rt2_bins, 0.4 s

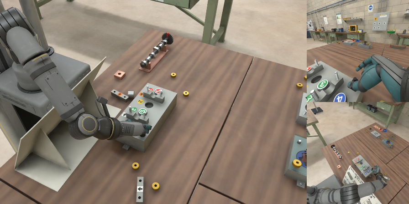R 542 -19 969, -10 71 -70, 98 17 4, 23, tips 12 15 104, 13 64 106, 5 37 62. Base. Camera 836 -501 1635, -33 63 -70, 88 47 0

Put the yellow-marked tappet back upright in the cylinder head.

0 128 128 147 128 128 128 163 128 128 128 128 128 128 128 128 128 128 128 128
